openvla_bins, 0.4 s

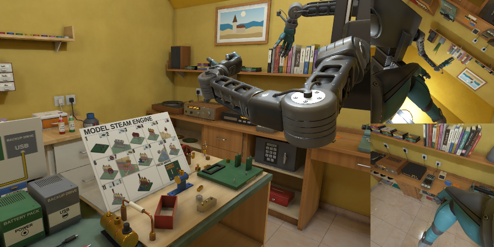R 535 -419 1493, -49 85 19, 58 16 79, 96, tips 15 -12 123, 21 106 124, 4 106 125, -13 107 122. L 149 -246 984, -18 -64 75, -98 11 -14, 72, tips 15 12 123, 16 -106 124, 6 -44 74, -10 -40 66. Base. Camera 503, 1 -97 -24

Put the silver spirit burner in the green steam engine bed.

128 128 128 128 128 128 255 128 128 128 128 128 128 128 128 128 128 128 128 71 133 102 162 112 17 190 128 128 128 128 128 128 128 128 128 128 128 128 128 128 128
